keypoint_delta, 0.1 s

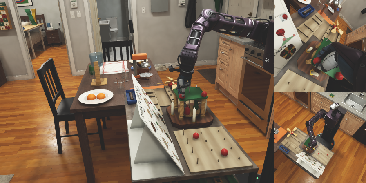R 191 452 963, 0 97 -26, -2 26 97, 17, tips 10 25 104, 20 54 105, 5 55 105, -8 36 48, -18 35 43. Base. Camera 617, -2 40 91, 100 5 0

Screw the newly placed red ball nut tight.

R511502498474503518488495488t505516495i499492497m500492497r500500500l500500500 B500500500
